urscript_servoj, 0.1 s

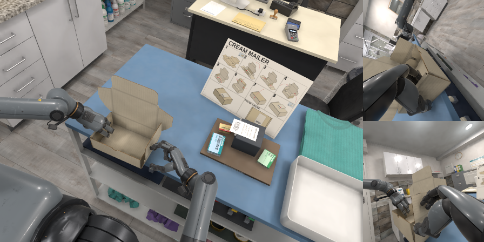R joints -10 30 0 99 116 -60 -40, 459 -168 963, -3 90 -44, 83 27 49, 46, tips 17 16 124, 26 78 125, 6 78 124, -13 40 67. L joints 35 55 -63 107 73 -32 -52, 525 85 902, 35 -8 -93, 5 100 -6, 35, tips 17 -21 124, 26 -72 124, 6 -72 125, -13 -40 66. Torso joints 787. Base. Camera 15 -315 1767, 62 10 -78, 31 -94 12
servoj([-0.1678, 0.5158, 0.0033, 1.7347, 2.0225, -1.0429, -0.6981]) # right
rq_move(133) # right
set_thumb([0.017, 0.016, 0.124]) # right
set_index([0.026, 0.078, 0.125]) # right
set_middle([0.006, 0.078, 0.124]) # right
set_ring([-0.013, 0.040, 0.067]) # right
servoj([0.6191, 0.9650, -1.1062, 1.8625, 1.2794, -0.5638, -0.9155]) # left
rq_move(163) # left
set_thumb([0.017, -0.021, 0.124]) # left
set_index([0.026, -0.072, 0.124]) # left
set_middle([0.006, -0.072, 0.125]) # left
set_ring([-0.013, -0.040, 0.066]) # left
set_torso([0.787])
set_base([0.000, 0.000, 0.0000])

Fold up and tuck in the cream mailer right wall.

servoj([-0.1120, 0.5276, -0.0224, 1.7273, 1.9749, -1.0707, -0.7751]) # right
rq_move(131) # right
set_thumb([0.017, 0.015, 0.124]) # right
set_middle([0.006, 0.078, 0.125]) # right
servoj([0.6264, 0.9493, -1.1145, 1.8308, 1.3096, -0.5738, -0.9371]) # left
set_thumb([0.017, -0.021, 0.123]) # left
set_ring([-0.013, -0.040, 0.071]) # left
set_base([0.000, 0.000, 0.0001])
